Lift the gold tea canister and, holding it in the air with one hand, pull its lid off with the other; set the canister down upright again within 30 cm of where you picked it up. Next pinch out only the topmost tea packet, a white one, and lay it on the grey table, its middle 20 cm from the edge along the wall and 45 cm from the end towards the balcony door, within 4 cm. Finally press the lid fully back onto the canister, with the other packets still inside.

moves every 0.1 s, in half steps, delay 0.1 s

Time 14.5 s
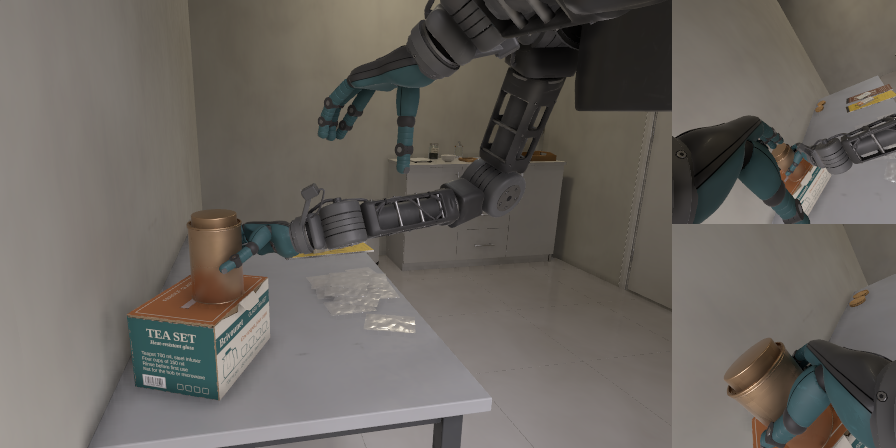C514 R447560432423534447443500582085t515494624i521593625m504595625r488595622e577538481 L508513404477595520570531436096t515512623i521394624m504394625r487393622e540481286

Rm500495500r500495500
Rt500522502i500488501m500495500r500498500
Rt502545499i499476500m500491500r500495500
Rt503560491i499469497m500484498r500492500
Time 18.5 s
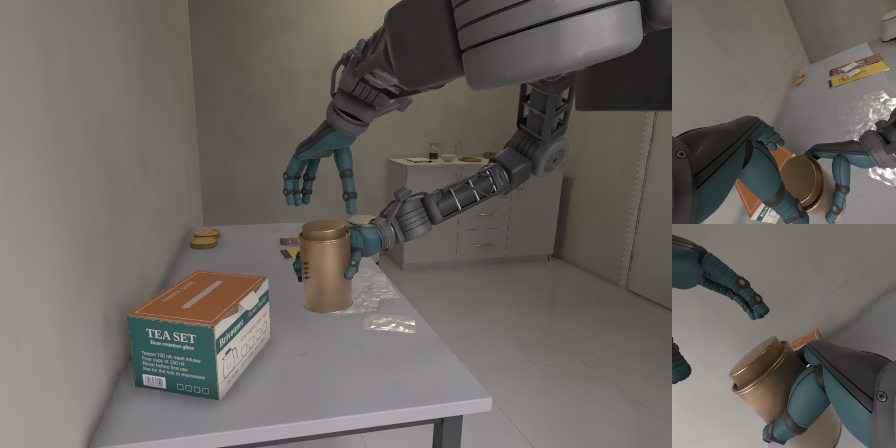C514 R492566434467534412406500535075t515501625i521590625m505590625r488592621e608521504 L493538435500600500574500433095t515508624i521399625m504398625r488398622e528485328

L500534504t500494501i500503500m500502500
Rt504553491i499469497 L498528501t500486501i500508501m500506500
L500520500t500503500i500498500m500501500
L500514500t500509498i500495499m500499500
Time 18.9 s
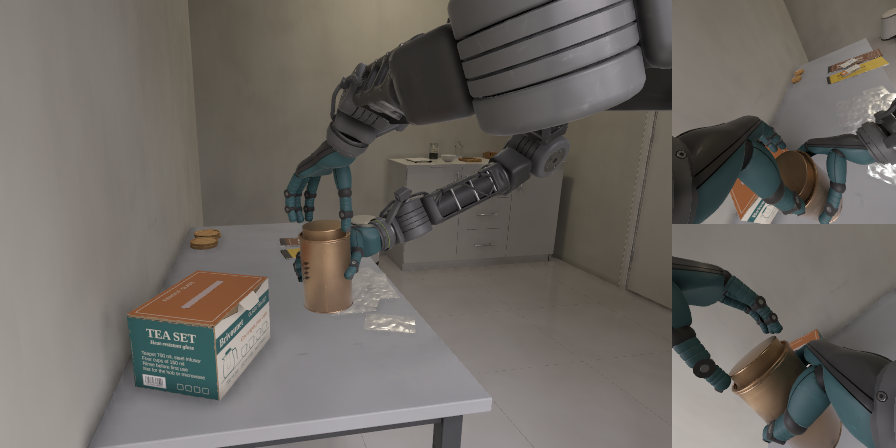C514 R492566434467534412406500535075t515501625i521590625m505590625r488592621e608520504 L493546436500600500574500433076t515495626i521407626m504403625r488401622e530491330

Lt500513498
Lt500509498
L500500500t500503499
Lt500499500
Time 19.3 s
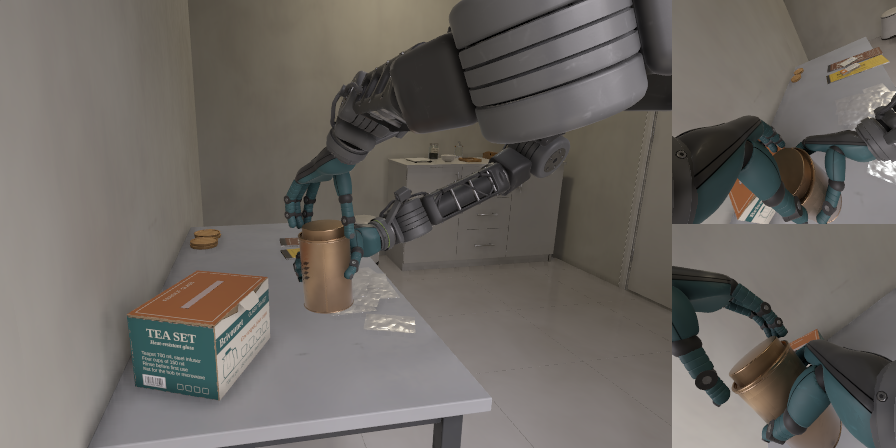C514 R492566434467534412406500535075t516501625i521590625m504590625r488592621e608520504 L493548436500600500574500433089t515506625i521402626m504402626r488401622e531492330

Lt500495500i500505500m500505500r500505500
Lt500495500
Lt500496500i500504500m500505500r500505500
Lt500495500i500504500m500505500r500505500
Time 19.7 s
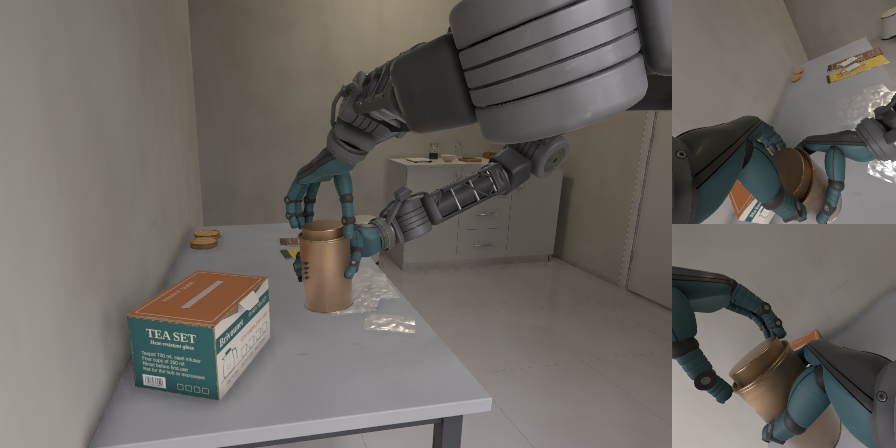C514 R492566434467534412406500535075t516501625i521590625m504590625r488592621e608520504 L493548436500600500574500433080t515501624i521407626m504406625r488406622e531492330

Lt500495500i500504500m500505500r500505500
Lt500495500i500504500m500505500r500505500
Lt500501500i500504500m500505500r500505500
Li500504500m500499500r500505500
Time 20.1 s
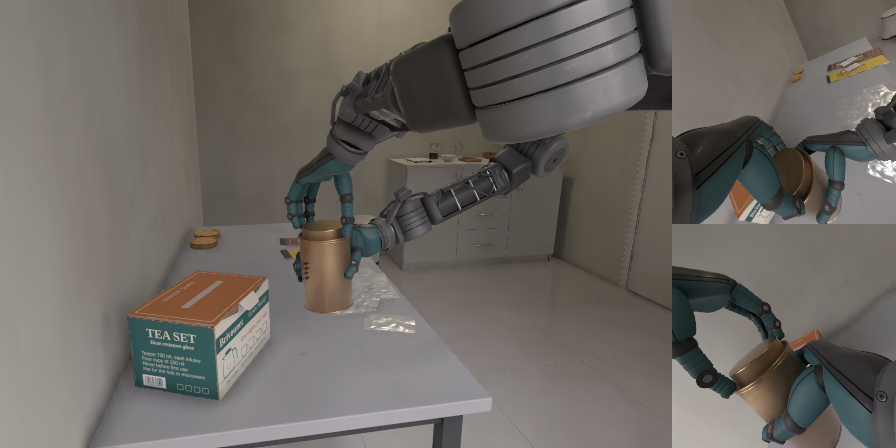C514 R492566434467534412406500535075t516501625i521590625m504590625r488592621e608520504 L493548436500600500574500433072t515497624i521411626m504411626r488411622e531492330

Lt500499500i500499500m500500499r500504500
Lt501478499i500510500m500506499
Lt502458493i500522498m500513498
R500498500499498498500 Lt504446485i499531495m500517497
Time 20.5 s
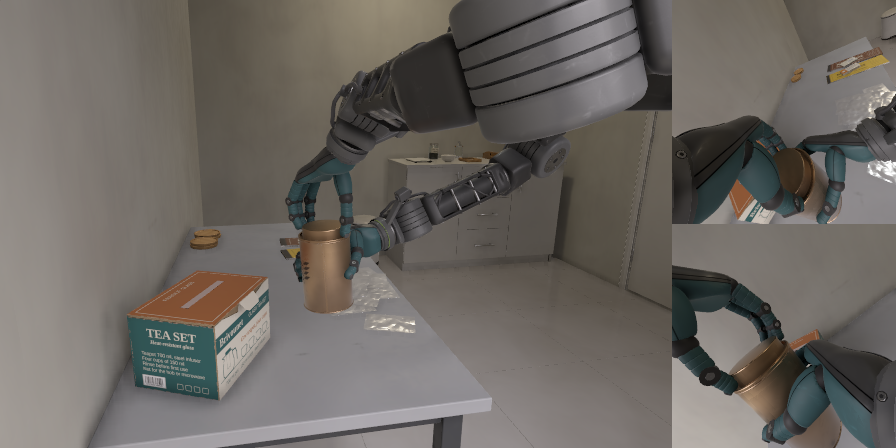C514 R492566434466534412407499535075t516501625i521590625m504590625r488592621e608521503 L493548436500600500574500433066t515494625i521413626m504412625r488416622e531492330

Lm500517497r500508499
Lt504446483i499534493m501520496
Lr500508499
R500500500 Lm501520497
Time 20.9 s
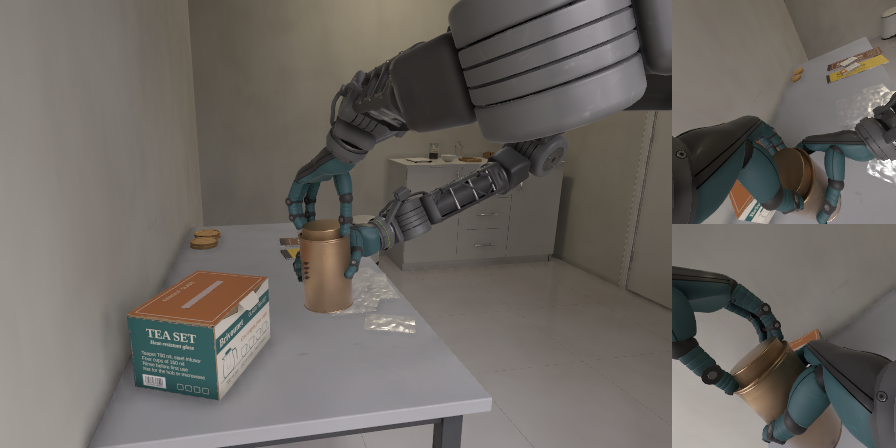C514 R492565434467534412406500535075t515501625i521590625m504590625r488592621e607520504 L493548436500600499574499433065t516493625i521414625m504413625r487418621e531492330

hold
hold
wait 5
L500492500
L500484500
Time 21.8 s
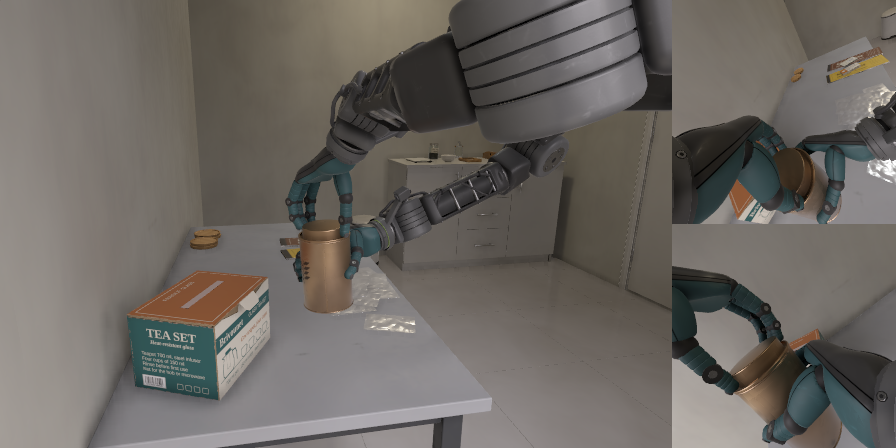C514 R492565434467534412406500535075t515501625i521590625m505590625r488592621e608520504 L493548436500600500574499433064t516493625i521414625m504413625r487419621e531492330

L500478500
L501474502
L502470504t503446482r501507500
L500476500
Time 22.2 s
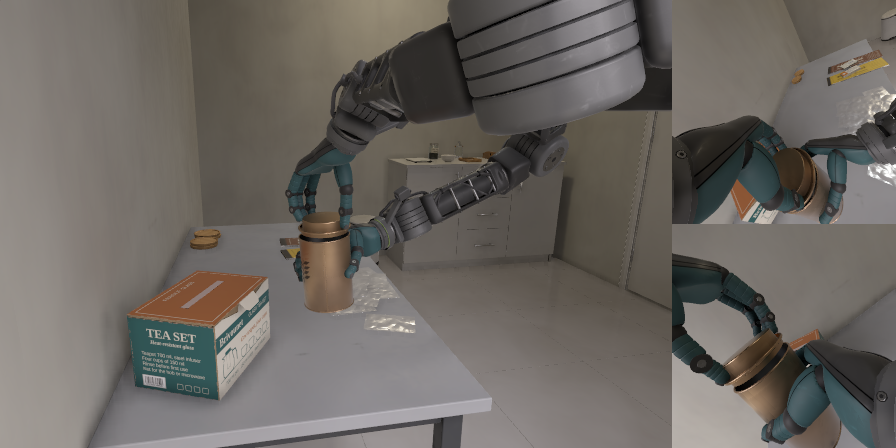C514 R492565434467534412406500535075t516501625i521590625m505590625r488592621e608520504 L493544436500600500574500433064t516493625i521414625m504413625r487419621e530490330

L497472499
L499468498
L500478500
hold
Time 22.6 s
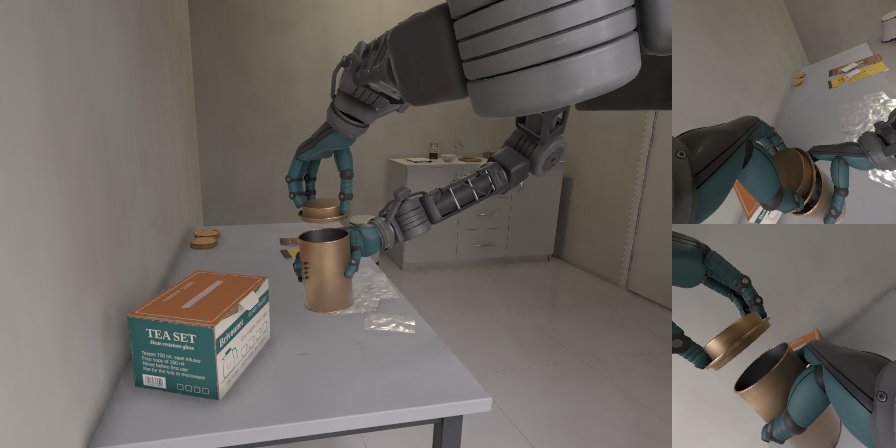C514 R492565434467534412406500535075t516501625i521590625m505590625r488592621e607520504 L493539436500600500574500433064t516493625i521414625m504413625r487419622e529488330

hold
hold
R500522500 L514500484502492504500
R500546500t501552491m499484497r501489500 L531500465502484508500e503506462
R501562497 L548502445503476510500e505508450
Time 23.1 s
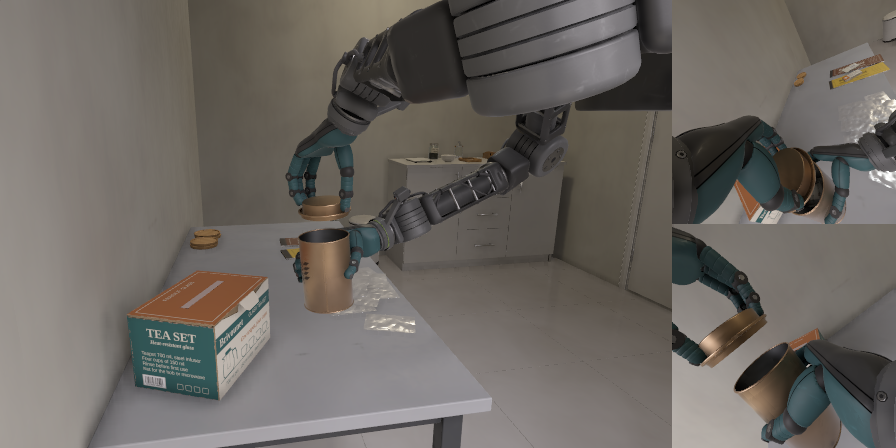C514 R492567434468534412406500535075t516501625i521590625m505590625r488592621e607521503 L494537435499600500576501434064t516493625i521414625m504413625r487419622e529488328

R502564499 L557504436504472512500e510514445
R499564503 L562510433505470513500e515524447
R501564502502502499500 L564520432503468514500e519530454
R502554499 L563532431503466514500t502446482r502508499e523536463
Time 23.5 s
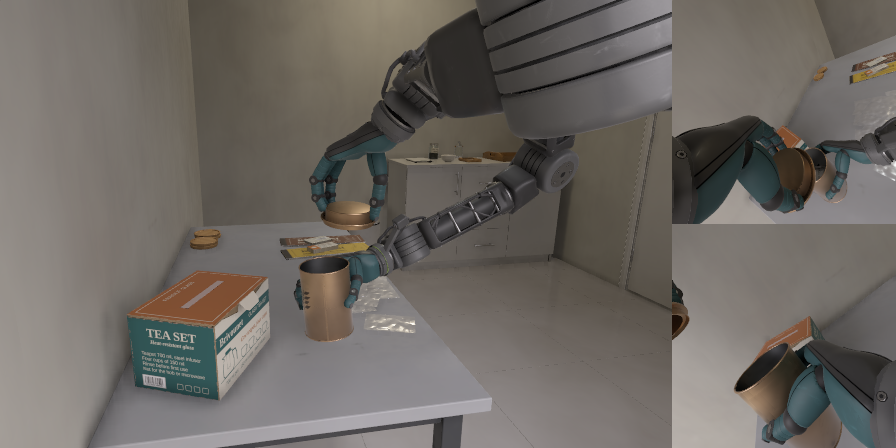C514 R492580434468534412406500534075t516501625i521590625m504590625r488592621e609528493 L505538423489599503586510451064t516493625i521414625m504413625r487419622e531491317

R500540500 L563542431503466514500e526542468
R498528501 L564552432503468514500e528546472
R499522503e500512478 L562556433503468514500e531546477
R501516502e499508480 L560558434504468512500e534548480
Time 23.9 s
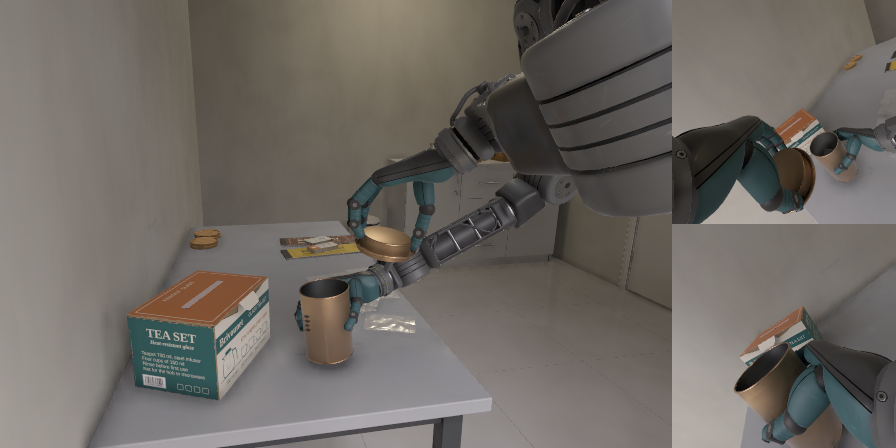C514 R492590433467534412406500535075t516501625i521590625m504590625r488592621e608533486 L518546408478597502594522473064t515493625i522415625m504413625r488419622e537500309

R502514499 L560558434504468512500e537548485
L557556436502470512500e536546488
L553550442502472512500e536542490
R502508499 L541538453501478511500e530534493
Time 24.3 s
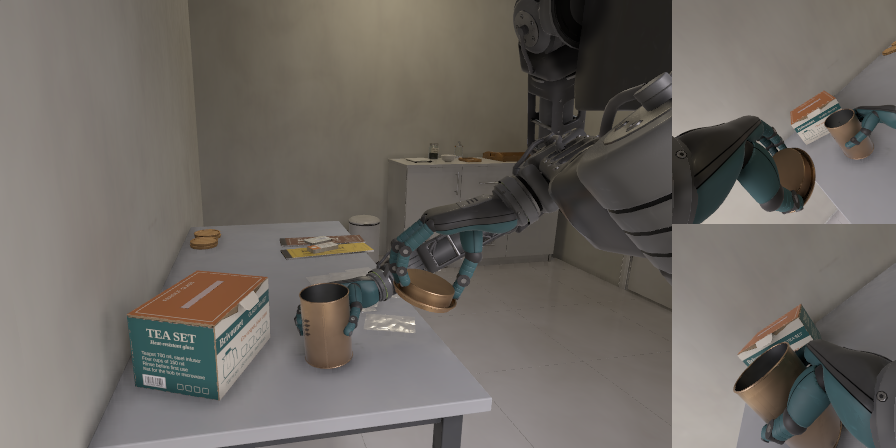C514 R492592434467534412406500535075t517500625i521590625m504590625r488591621e608534483 L530558394468595500595532496064t515493625i522415625m504413625r488419622e545510305

L530528466501484506500e522524495
Rt499552491 L516516483
hold
hold
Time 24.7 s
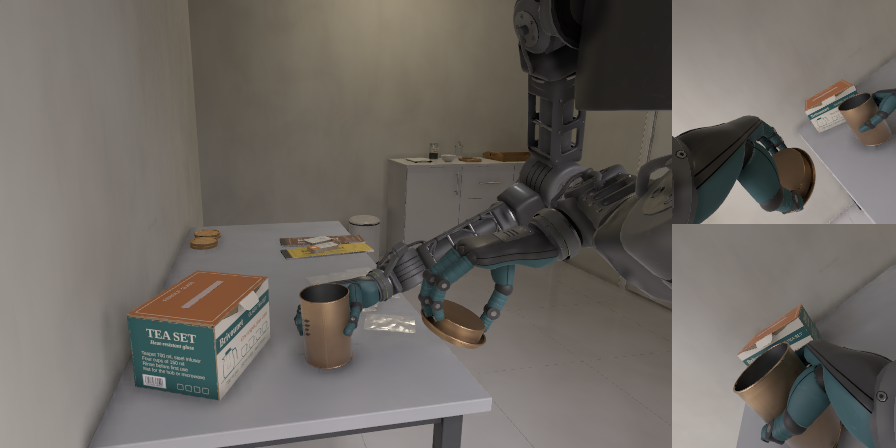C514 R492592434467534412406499535075t517500625i521590625m504590625r488591621e608534483 L537564386463593497592537508064t515493625i522415625m504413625r488419622e550515304

hold
R502508499t499540496i499476499m500488498r500492500
Rt499514501i500492501m500496500r500497500
Rt500499500i500501500m500501500r500501500
Rt500498500i500503500m500503500r500503500
Rt500497500i499505500m500505500r500505500
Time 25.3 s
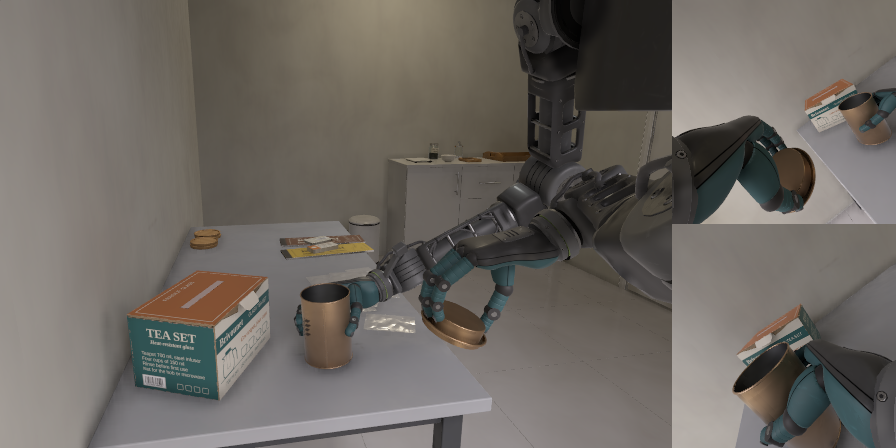C514 R492592434467534412406500535079t517497624i522591625m505591625r488593621e608534483 L537564386463593497593537507064t515493625i522415625m504413625r488419622e550515304

Rt499490498i499513499m499517499r500513500
Rt499489498i499512499m499514500r500510500
Rt499494499i500508499m500508500r500508500
hold
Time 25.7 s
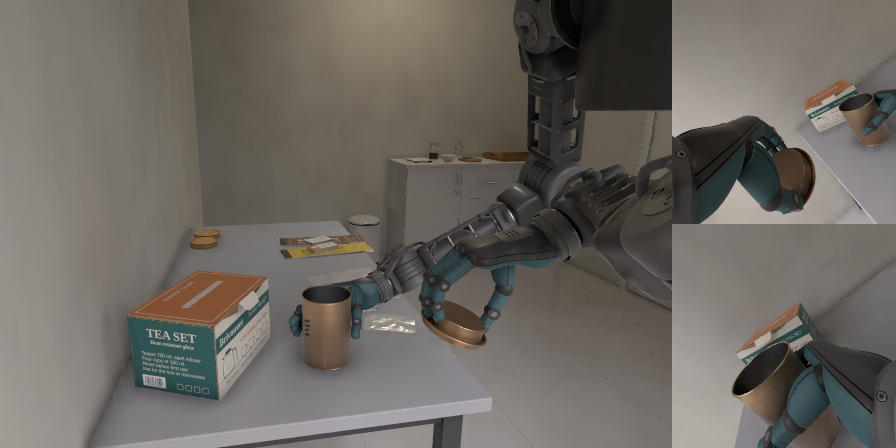C514 R492593434467535412406500535096t516486622i521605624m504607625r488605621e608534483 L537564386463593497593537507064t515493625i522415625m504413625r488419622e550515304

Rt500502501
hold
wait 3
Ri500499500
R501500502t500502501
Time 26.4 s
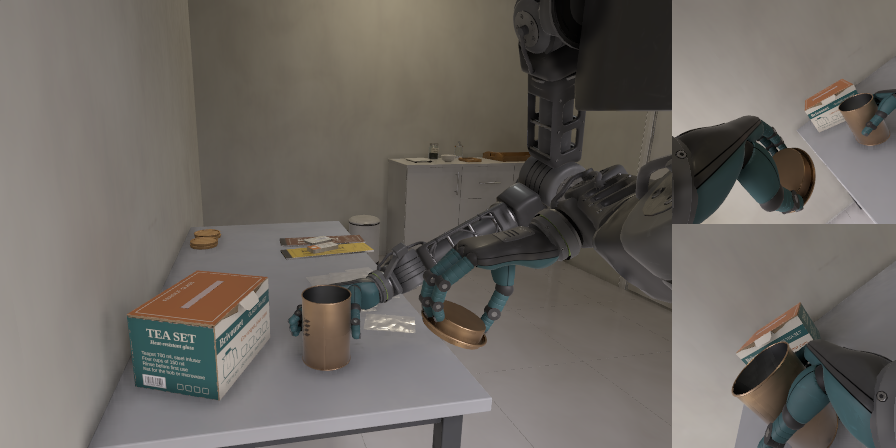C514 R492593434467535412406500535096t515487623i521606624m504607625r488607621e608534483 L537564386463593497593537507064t515493625i522415625m504413625r488419622e550515304

hold
hold
R501498502i500502499
R501480506t500504501
R504458512i500503499
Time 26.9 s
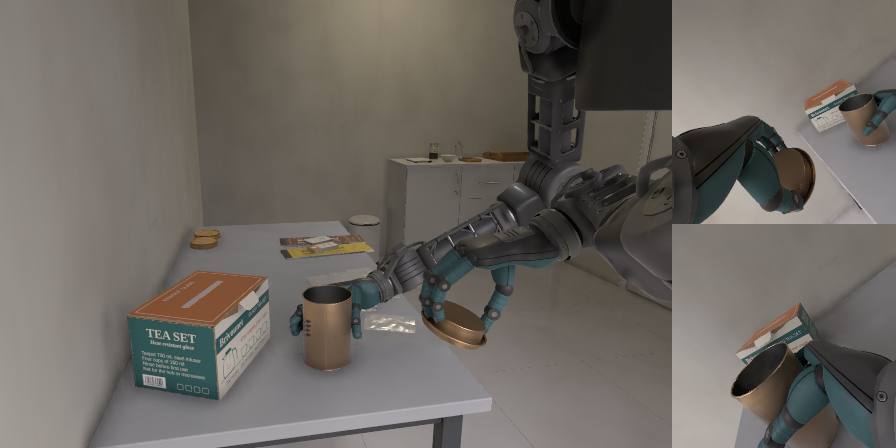C514 R492592434467535412406500535096t515486622i521604625m504607625r488607621e608534483 L537564386463593497593537507064t515493625i522415625m504413625r488419622e550515304

R505438518
R507428521t500499500 L500500500
R508424523504500498500t500498500i500501500
R508424523507502496500
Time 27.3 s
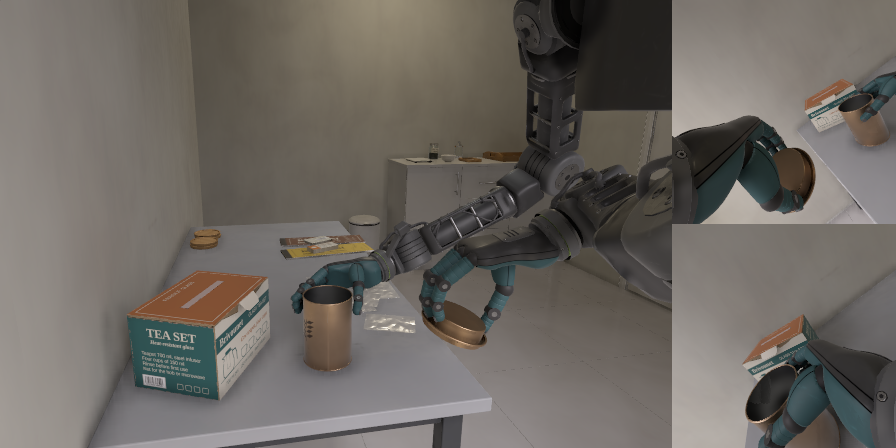C514 R493583437467535412406500535096t515490623i521605624m504607625r488607621e610527493 L537564386463593497593537507064t515493625i522415625m504413625r488419622e550515304

R509424525511504494500
R509426525513506495500
R509436520513506495500
R507450514511504494500
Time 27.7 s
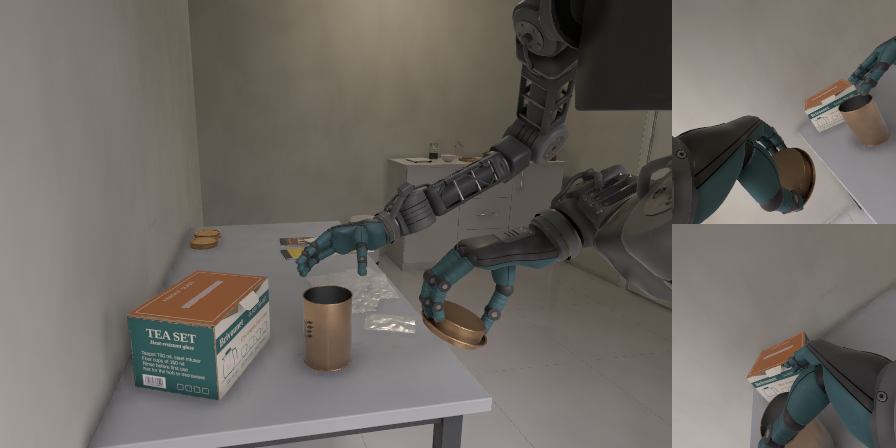C514 R496565443466543416408501538096t515488623i521606624m504607625r488607621e609512512 L537564386463593497593537507064t515493625i522415625m504413625r488419622e550515304

R504472507
hold
R500500500
Lt504446483i498532494m501519496
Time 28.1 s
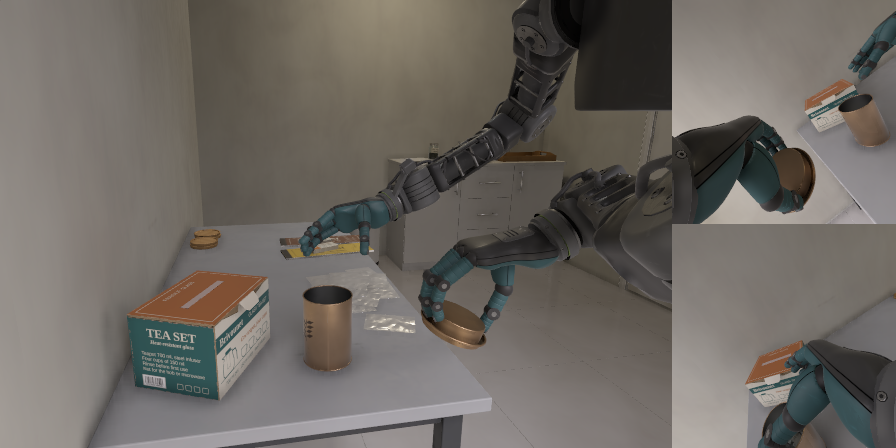C514 R497559445466548419408502540096t515488623i521606624m504607625r488607621e606502519 L537564386463593497593537507064t515493625i522415625m504413625r488419622e550515304

hold
hold
hold
hold
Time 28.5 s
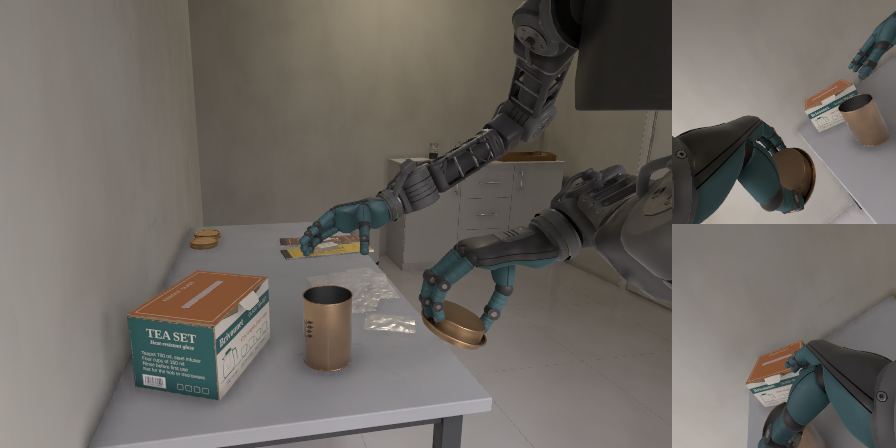C514 R497559445466547419408501540096t515488623i521606624m504607625r488607621e606502519 L537564386463593497593537507064t516493625i521415625m504413625r488419622e550515304

Rt502501500i500502499
Rt525513502i501508496m500506499r499501500
Rt552545494i503524487m500515497r498511496
Rt556574475i505530480m500533488r497524488
Rt526588457i504525480m500534484r496528483
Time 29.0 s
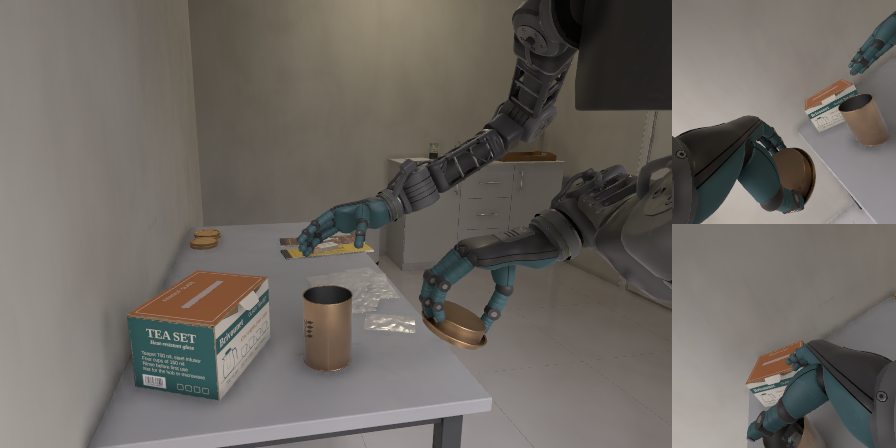C514 R497559445466547419408501540096t532495625i521611622m504610625r487608621e606502519 L537564386463593497593537507064t516493625i521415625m504413625r488419622e550515304

Rt488573458i503513487m500527482
Rm500512490r498512490
Rt489513491i500500499r499507494
Rt495498503i495486511m500485511r500499501
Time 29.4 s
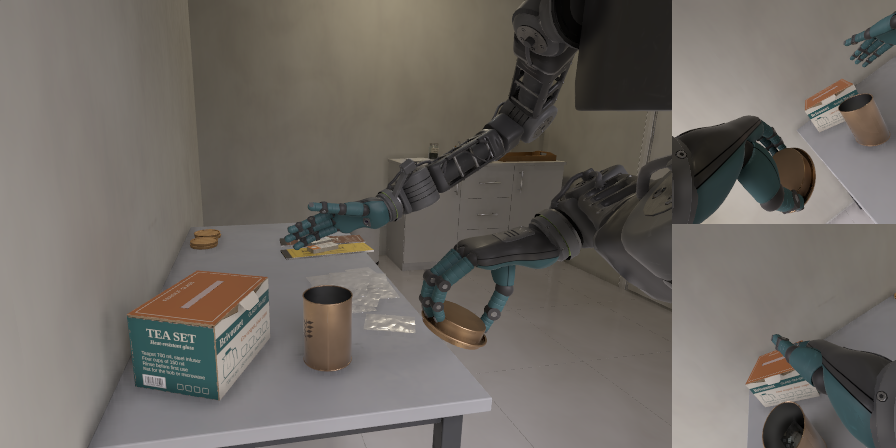C514 R497559445466547419408501540032t563598577i526639603m504651605r483639603e606502519 L537564386463593497593537507064t516493625i521415625m504413625r488419622e550515304

Rt494483511i491457524m499437521r501462519
Rt485469512i492429519m501403493r505415508
Rt474459504i496435508m502417457r506411470
Rt472461494i501456498m501459452r505444447 Lt502446483
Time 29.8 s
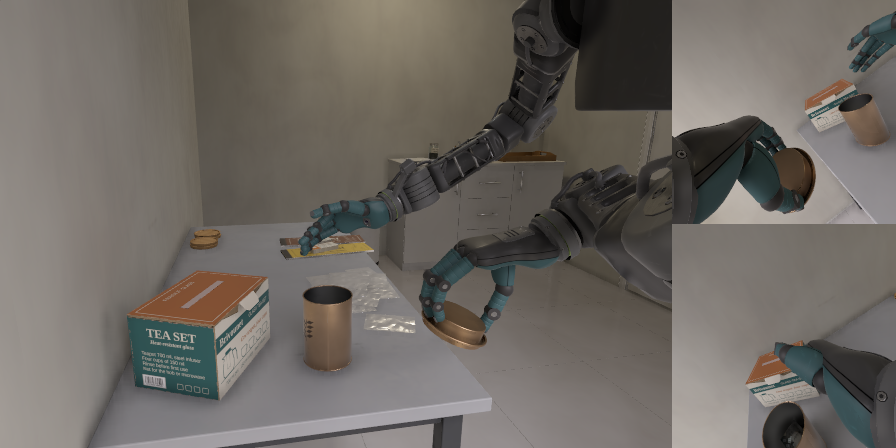C514 R497559445466547419408501540000t552585587i517593627m505584623r485596620e606502519 L537564386463593497593537507064t516493625i521415625m504413625r488419622e550515304

Rt480475494i501480496r502482464
Rt489489495i500493498m501499492
Rt496497498r500500495
R501500497504502498500t498498499i500497499
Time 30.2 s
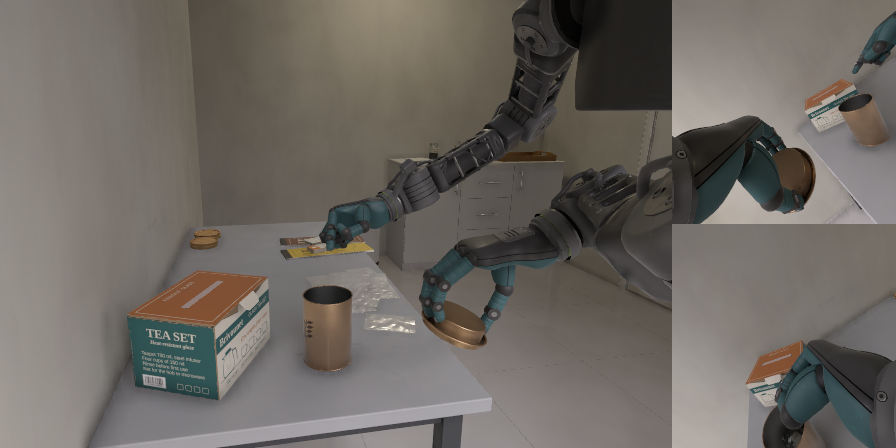C514 R497559445466547419408501540000t526547583i517551626m506543576r490540571e606502519 L537564386463593497593537507064t516493625i521415625m504413625r488419622e550515304

R500496491511504494500t498498499
R501492484519508490500
R500488479525510487500e411444542
R502490478528512485500t499500500e408452531
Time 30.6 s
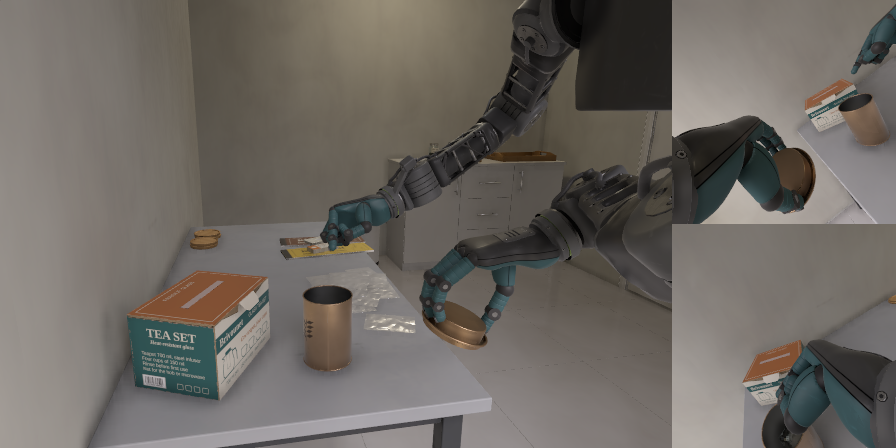C514 R497558444465555424410502543000t522544580i517547624m506543575r490540567e600497523 L537564386463593497593537507064t516493625i521415625m504413625r488419622e550515304

R503490480530512484500e422474514
R505492479532512483500
R505492479532512483500
R504492478530512484500
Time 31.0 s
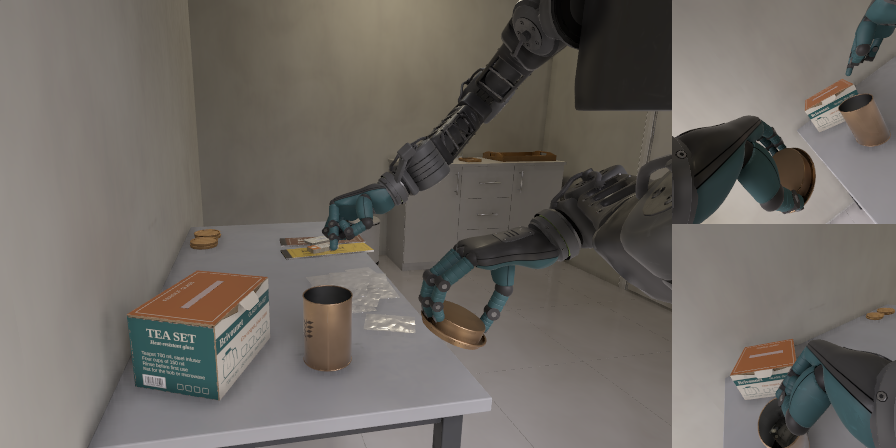C514 R498557440466573441414502551000t521544580i517547624m506543575r490540567e584492527 L537564386463593497593537507064t516493625i521415625m504413625r488419622e550515304

R504492478529512482500
R504494478529512482500
R502492478530512484500
R502494478528512485500
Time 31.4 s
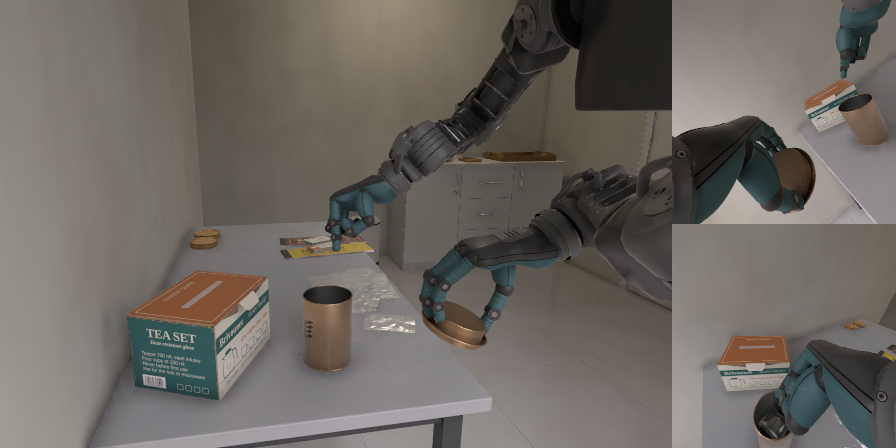C514 R499556436472588461419500558000t521544580i517547624m506543575r490540567e579507519 L537564386463593497593537507064t516493625i521415625m504413625r488419622e550515304

R502494483523510488500
R502496487516506492500
hold
hold
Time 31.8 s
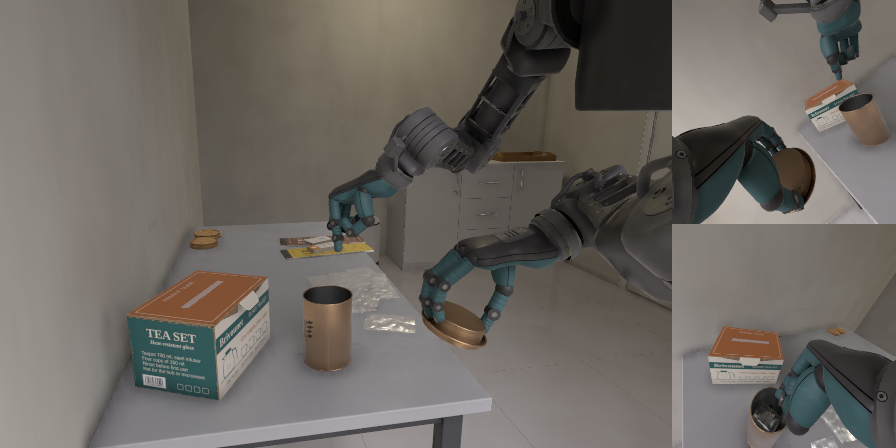C514 R499555433478595478423497563000t521544580i517547624m506543575r490540567e573520508 L537564386463593497593537507064t516493625i521415625m504413625r488419622e550515304

hold
Lt501446483
Rt501515509m499496504r501496505
Rt501517510m499500508r500501510
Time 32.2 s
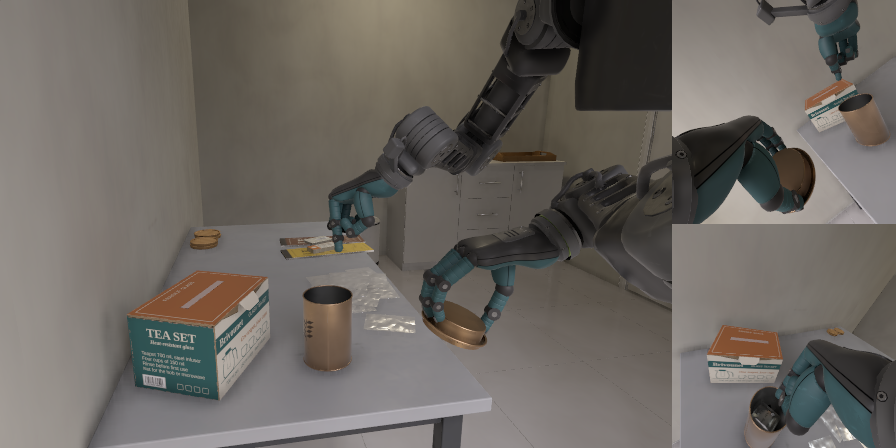C514 R500555433478595479423497564000t521544580i517547624m506543575r490540567e573520507 L537564386463593497593537507064t516493625i521415625m504413625r488419622e550515304

Rt500510513m499505512r499503512
Rt498487520m500506513r498505512
Rt498476522m500508512r499506512
Rt501479519m500509512r500508512
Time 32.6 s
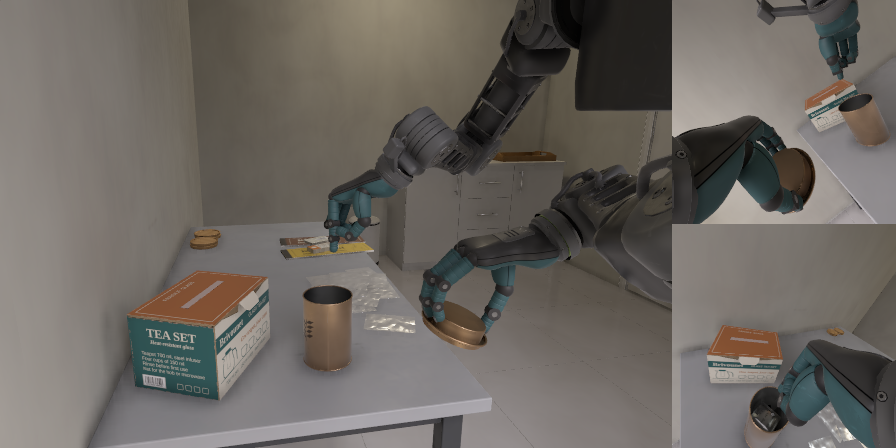C514 R500555433478595479423497564000t519545601i516555626m506546590r489542582e573520507 L537564386463593497593537507064t515493625i521415625m504413625r488419622e550515304

Rt501476514m499511511r500509511
Rt500478511m500512510r500511511
Rt498477508m500514509r499512510
Rt498478504m500515508r499513509
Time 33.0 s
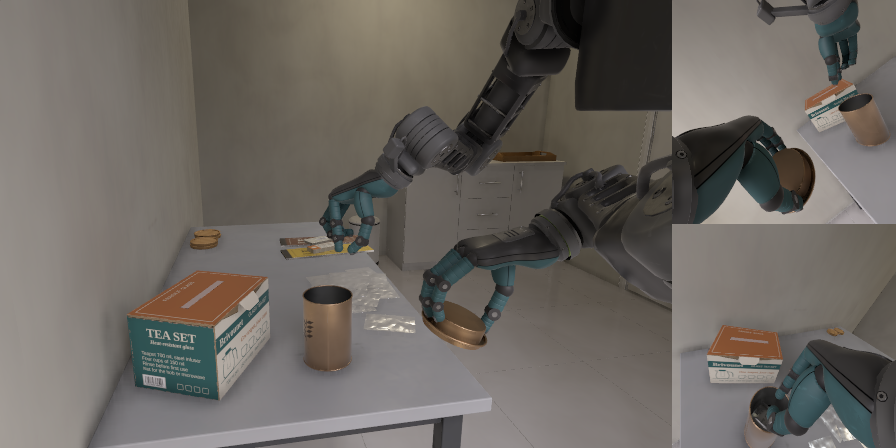C514 R500555433478595479423497564024t520515621i517547624m505561604r489554598e573520507 L537564386463593497593537507064t515493625i521415625m504413625r488419622e550515304

Rt498479501m500516507r499515508
Rt498479498m499513506r499516506
Rt498482496m499510505r499517505
R499504498504502498500m500507505r499517503
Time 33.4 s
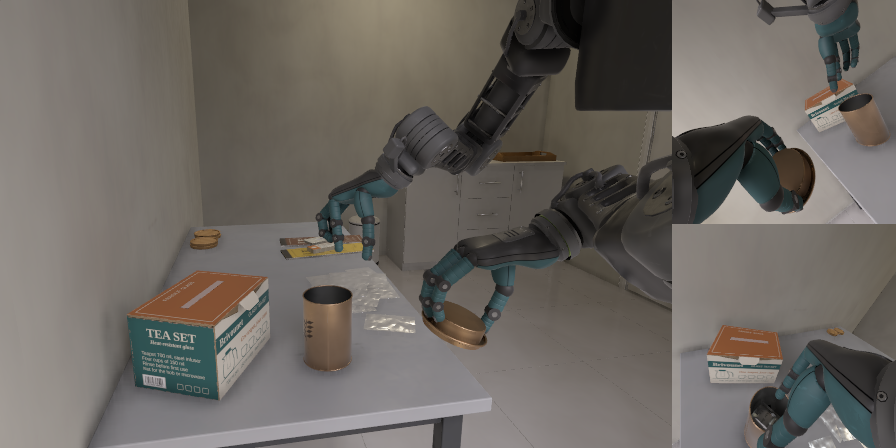C514 R500555433478595479423497564061t517487622i517547624m504580614r487574608e573520507 L537564386463593497593537507064t515493625i521415625m504413625r488419622e550515304

R497516495508504494500m500506504r499518502
R495526491513506491500m500506504r499519500
R496530488516506492500m500506504r499519498e477524465
R497530490516506492500m500506503r499515498
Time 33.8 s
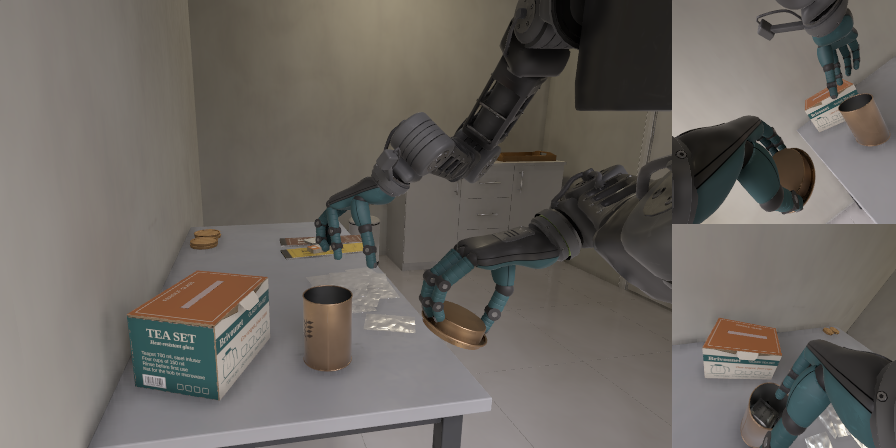C514 R499558432482597485424496565072t516480620i517546624m504587619r486595611e571523503 L537564386463593497593537507064t515493625i521415625m504413625r488419622e550515304

R496530493516506492500m500506503r499511499
R497530490516506492500m500506503r500508500
R497530490514506493500m500506502r500506500
R497530490514506493500m500504501r500506500
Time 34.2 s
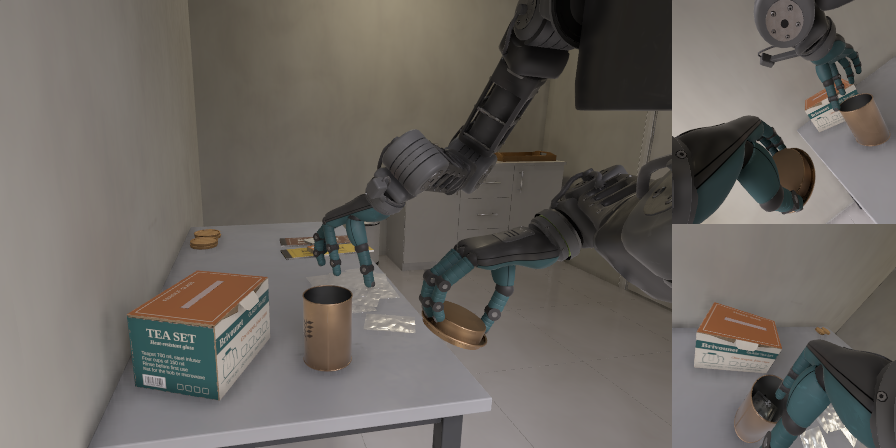C514 R499565430488599498427492568077t516479620i517546624m504597624r485613609e567528495 L537564386463593497593537507064t515493625i521415625m504413625r488419622e550515304

R496526493514506493500r499506500
R497520495511504494500r499506500
Rr499506499 Lt503446483r500508499
Rr500506499
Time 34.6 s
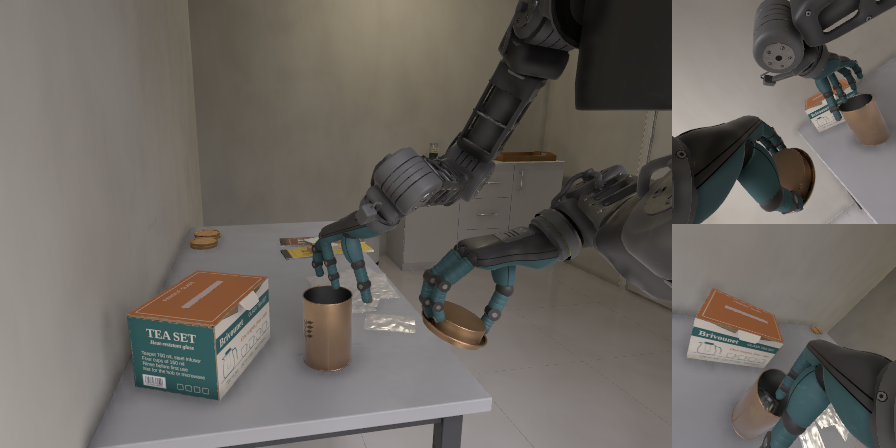C514 R498570429492599507429489570079t516479620i517546624m504599625r484621609e564531489 L537564386463593497593537507064t515493625i521415625m504413625r488419622e550515304

R500500500r500506498
Rr500506498
R502506499r500506498
R504522500500498500500r500505498
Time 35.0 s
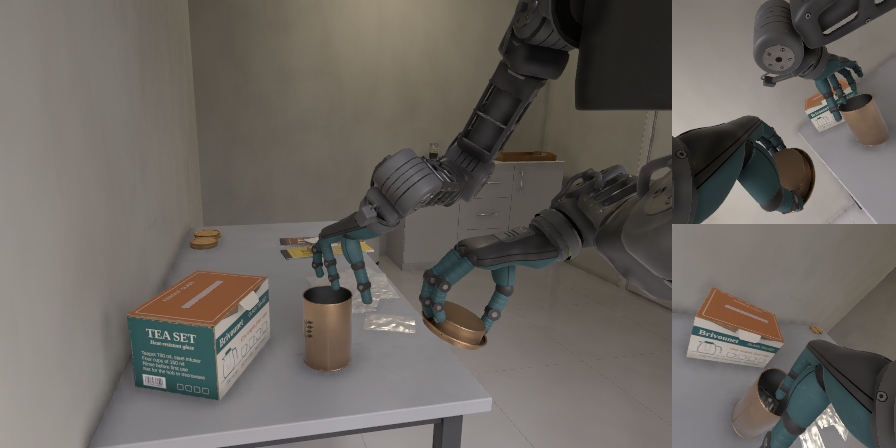C514 R498570429492599507429489570079t516479620i517546624m504599625r484630607e564531488 L537564386463593497593537507064t515493625i521415625m504413625r487419622e550515304

R506536499500496500500r499505498
R504542500r499505497
R501540502r499505497
R500540500r500505497e502502499
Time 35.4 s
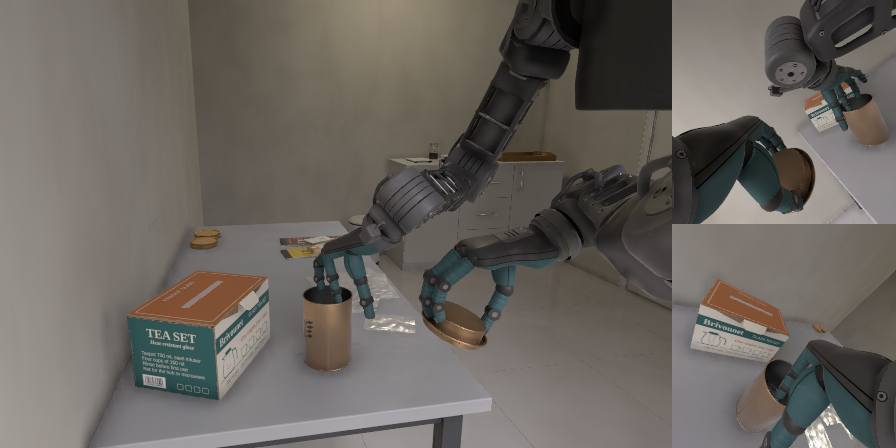C514 R499578429492599507428489569079t516479620i517546624m504599625r483637604e566532488 L537564386463593497593537507064t515493625i521415625m504413625r487419622e550515304

R500538500r500505497
R500538500r500505496
R500536500
R500528500
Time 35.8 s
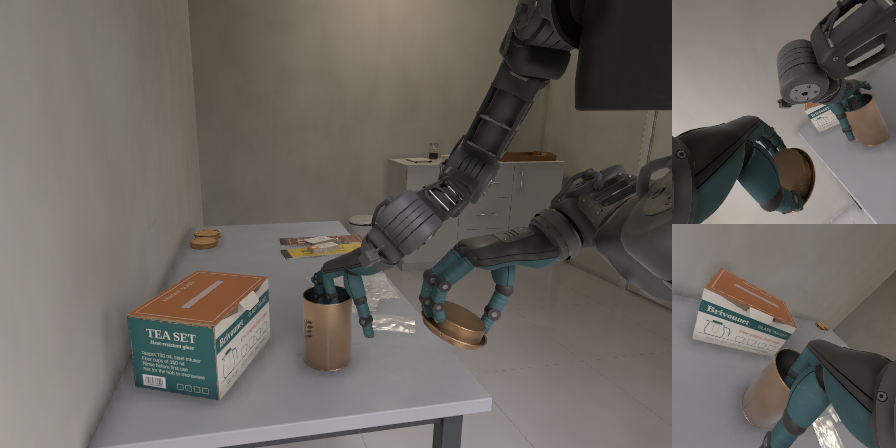C514 R499586429492599507428489569079t516479620i517546624m504599625r483644599e567533488 L537564386463593497593537507064t515493625i521415625m504413625r487419622e550515304

R500518500r500501499
R500514500
R500510500
hold
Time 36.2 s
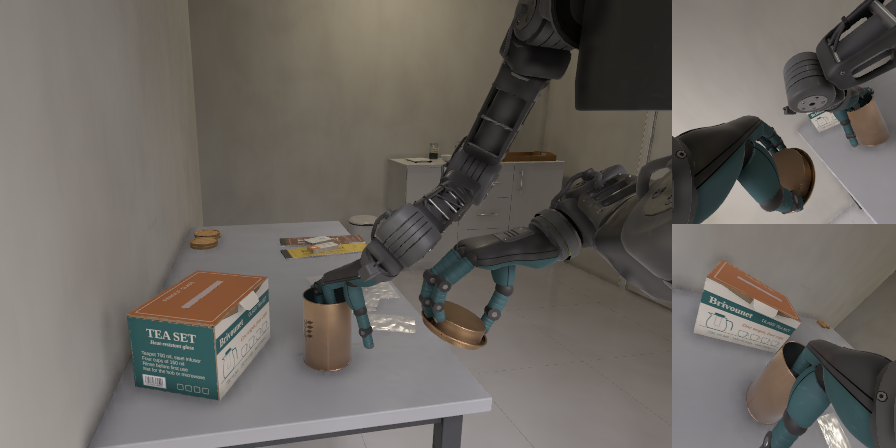C514 R499590429492599507428489569079t516479620i517546624m504599625r482645597e567533487 L537564386463593497593537507064t515493625i521415625m504413625r487419622e550515304

hold
Rm500495501r500499501
Rm500481501r500498502
Rm499484502r500497502
Rm499484501r500498502
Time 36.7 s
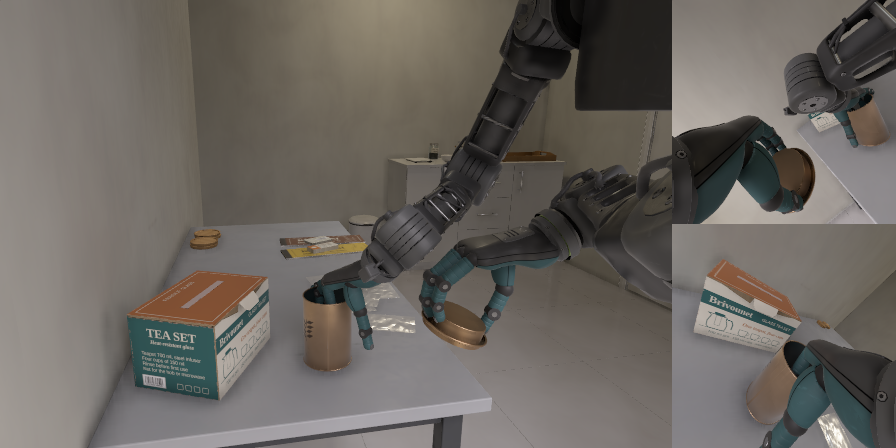C514 R499590429492599507428489569075t516479620i517546624m504592626r482645597e568533487 L537564386463593497593537507064t515493625i521415625m504413625r487419622e550515304

Rm499485500
Rm500484499r500502499
Rm501484498
Rm501484497
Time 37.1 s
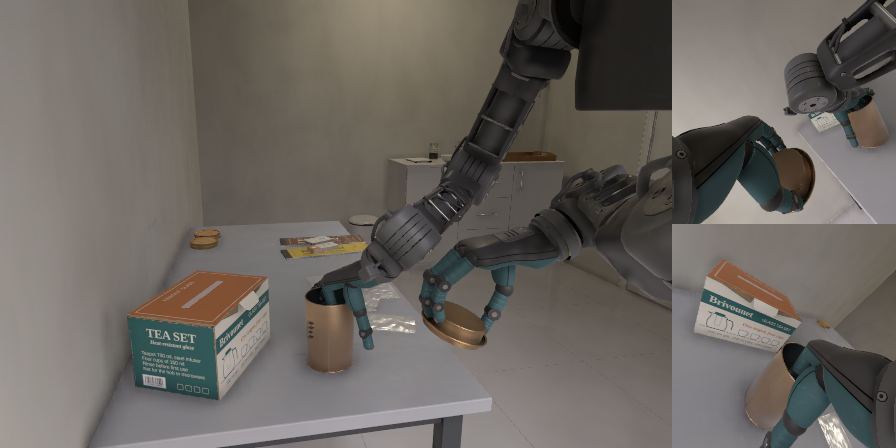C514 R499590429492599507428489569067t516479620i518545623m503577627r482643599e568533487 L537564386463593497593537507064t515493625i521415625m504413625r487419622e550515304

Rm501484497
Rm501484496
Rm501487496
hold
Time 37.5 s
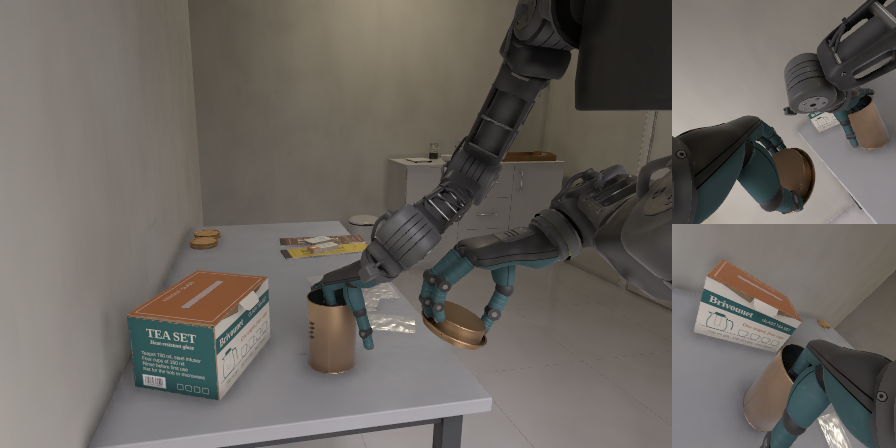C514 R499590429492599507428489569058t516479620i518544623m504559625r482645598e568533487 L537564386463593497593537507064t515493625i521415625m504413625r487419622e550515304

hold
hold
hold
R501502497
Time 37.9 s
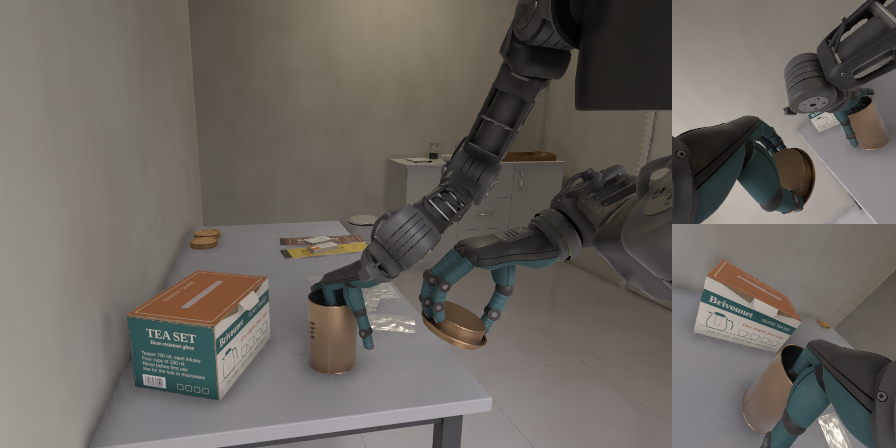C514 R499590429492599507428489569055t516479620i518543623m504555624r482645598e568533487 L537564386463593497593537507064t515493625i521415625m504413625r487419622e550515304

hold
hold
hold
hold
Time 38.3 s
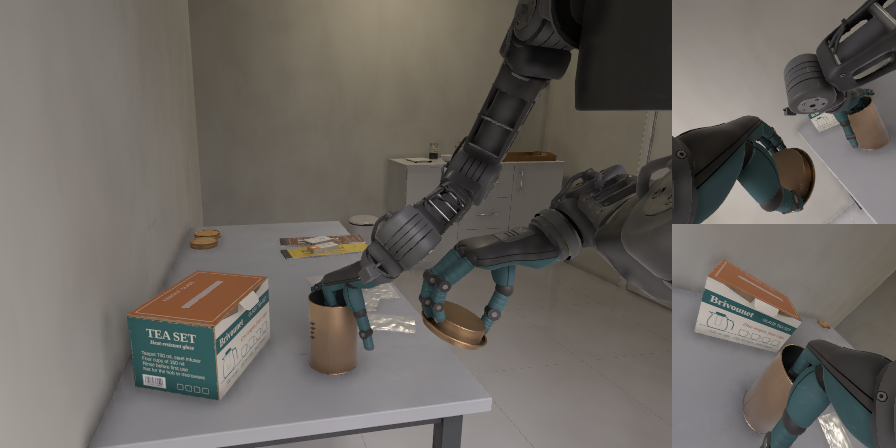C514 R499590429492599507428489569055t516479620i518543623m504554624r482645598e568533487 L537564386463593497593537507064t515493625i521415625m504413625r487419622e550515304

hold
hold
hold
hold
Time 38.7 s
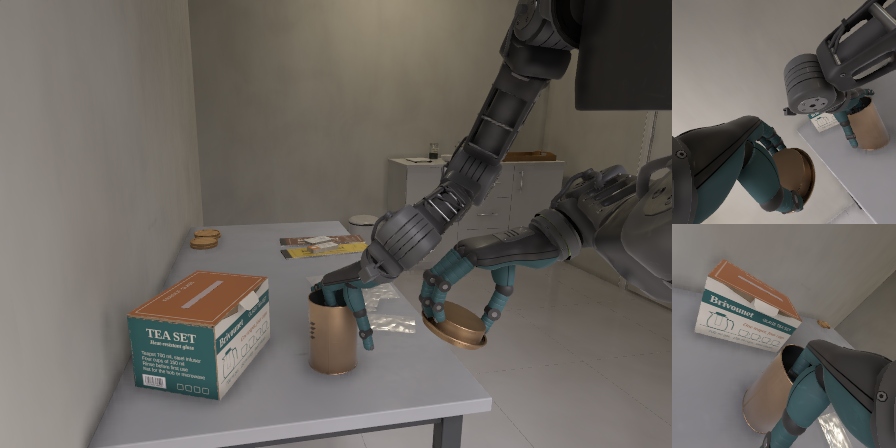C514 R499590429492599507428489569055t516479620i518543623m504554624r482645598e568533487 L537564386463593497593537507064t515493625i521415625m504413625r487419622e550515304

R501500502
R497492504
R497482506
R495476507
